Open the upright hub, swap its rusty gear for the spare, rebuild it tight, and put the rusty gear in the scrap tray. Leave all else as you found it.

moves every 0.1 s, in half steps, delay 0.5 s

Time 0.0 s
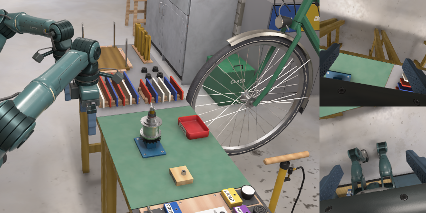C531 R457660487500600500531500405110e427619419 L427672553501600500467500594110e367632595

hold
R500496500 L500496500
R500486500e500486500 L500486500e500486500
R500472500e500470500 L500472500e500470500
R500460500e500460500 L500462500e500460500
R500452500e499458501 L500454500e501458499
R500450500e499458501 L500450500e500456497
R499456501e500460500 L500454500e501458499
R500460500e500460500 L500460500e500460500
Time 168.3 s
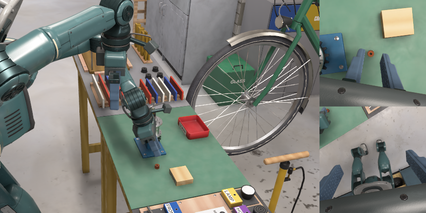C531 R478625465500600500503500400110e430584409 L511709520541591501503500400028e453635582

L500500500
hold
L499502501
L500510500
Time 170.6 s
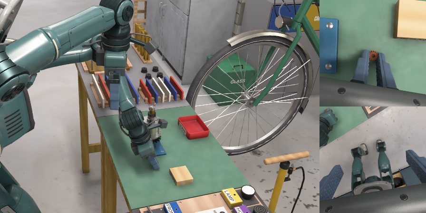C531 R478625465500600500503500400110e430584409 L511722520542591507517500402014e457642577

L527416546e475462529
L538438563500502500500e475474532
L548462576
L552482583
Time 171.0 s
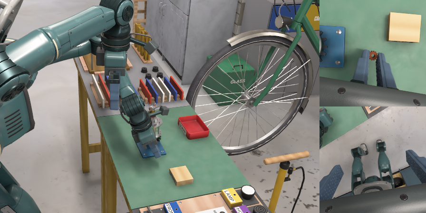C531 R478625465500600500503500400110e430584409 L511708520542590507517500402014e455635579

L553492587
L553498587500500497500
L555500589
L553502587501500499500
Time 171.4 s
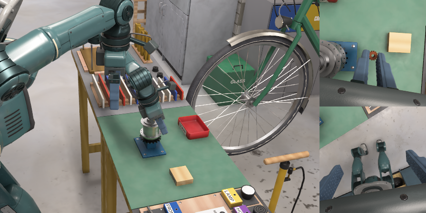C531 R477625465500600500503500400110e430584409 L516690530542591507517500401014e450627586

L552502586
L552514586
L549528580501502499500
L541552569
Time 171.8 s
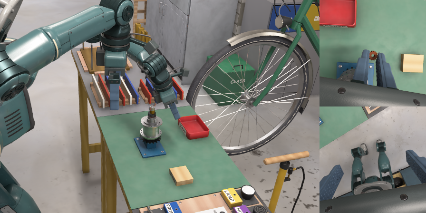C531 R478625465500600500503500400110e430584409 L527687548542591506516500401014e446630592

L531572553
L518580530
L507572510
L501554501
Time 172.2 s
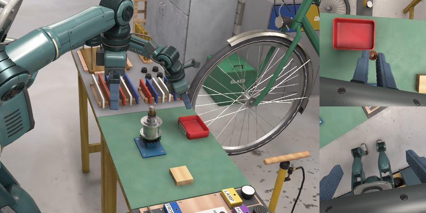C531 R477625465500600500503500400110e430584409 L539689568542591507516500401014e447634593

L500536500
L500518500e503500497
hold
hold
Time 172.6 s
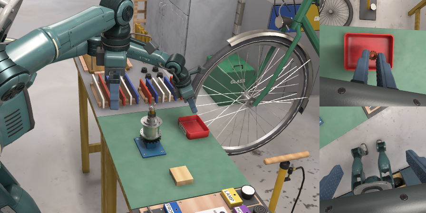C531 R478625465500600500503500400110e430584409 L546703579542591506515500401014e450643590

hold
L501512499
L501526499
L500540500
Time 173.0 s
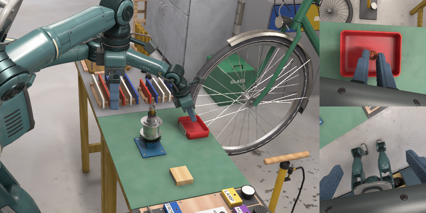C531 R478625465500600500503500400110e430584409 L546712580542590507516500401014e450647589

L499544501
L500538500
L500526500
L500512500
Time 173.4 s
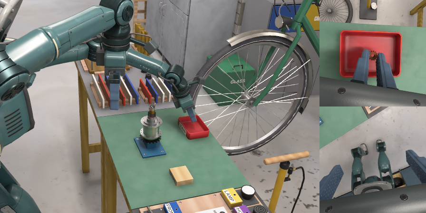C531 R477625465500600500503500400110e430583409 L546713580542590507516500401014e451647589

hold
hold
hold
L499504499499502501513
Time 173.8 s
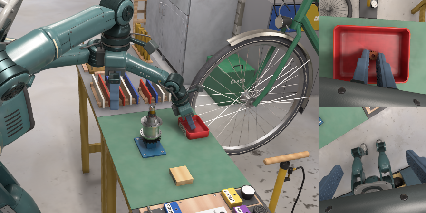C531 R478625465500600500503500400110e430583409 L546721580542590507516500401014e452651587

hold
hold
hold
hold
hold
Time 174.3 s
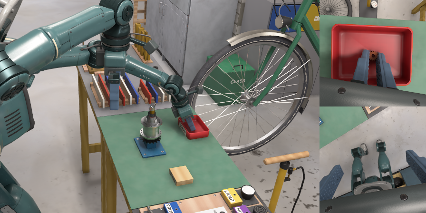C531 R477625465500600500503500400110e430583409 L546722580543590507515500401014e452652587

hold
hold
L500492500
L500478500
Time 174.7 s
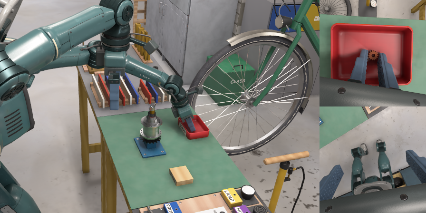C531 R477625465500600500503500400110e430583409 L546723580542590506515500401023e452652587

L501458501
L501436501
L500422500
L500420500
L500430500
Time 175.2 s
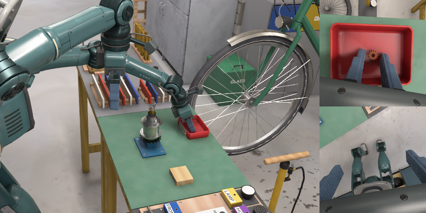C531 R478625465500600500503500400110e430583409 L546722580542591506515500401027e452652587

L500448500
L500472500
hold
hold
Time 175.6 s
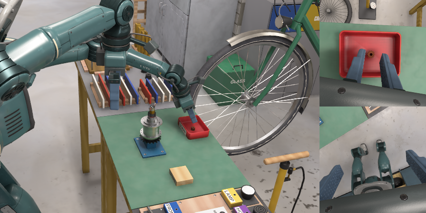C531 R478625465500600500503500400110e430583409 L546710580542590506515500401027e450646589

hold
hold
hold
hold
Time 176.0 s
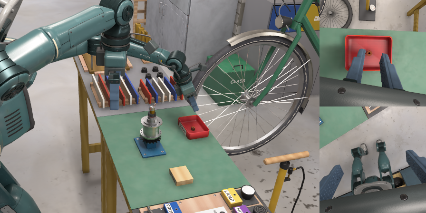C531 R477625465500600500503500400110e430583409 L546698580542590506515499401027e450641590

hold
hold
hold
hold
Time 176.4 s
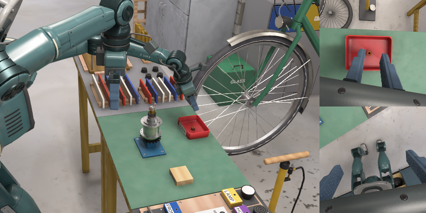C531 R478625465500600500503500400110e430583409 L546698580542590506515499401027e450641590

hold
hold
hold
hold
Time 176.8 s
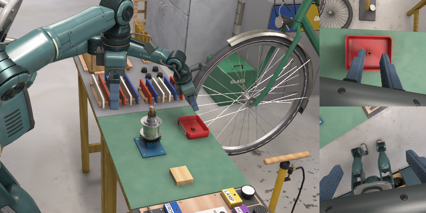C531 R478625465500600500503500400110e430583409 L546698580542590506515499401027e450641590

done
